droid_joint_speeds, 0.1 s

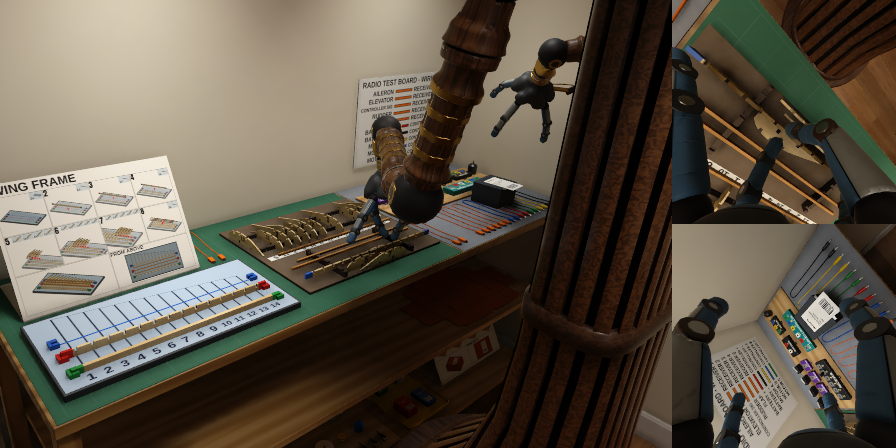R joints 105 81 -119 135 21 -71 -42, 485 -592 1092, 49 -41 -77, 12 90 -41, 195, tips 0 -110 179, 109 0 179, 0 109 179, -109 0 179. L joints 11 12 -49 92 15 -107 40, 482 -21 829, -17 1 -99, -99 0 17, 13, tips 0 16 179, 144 0 159, 0 -16 179, -146 0 157. Torso joints 535. Base. Camera -478 1077 1483, 67 -62 -40, -66 -75 5

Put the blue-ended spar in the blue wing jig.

[0.00, 0.00, 0.00, 0.00, 0.00, 0.00, 0.00, 0.00, 0.000, 0.000, 0.000, 0.000, 0.000, 0.000, 0.000, 0.000, 0.000, 0.000, 0.000, 0.000, 0.00, 0.00, 0.00, 0.00, 0.00, 0.00, 0.00, 0.93, 0.000, 0.000, 0.000, 0.000, 0.000, 0.000, 0.000, 0.000, 0.000, 0.000, 0.000, 0.000, 0.000, 0.000, 0.000, 0.00]
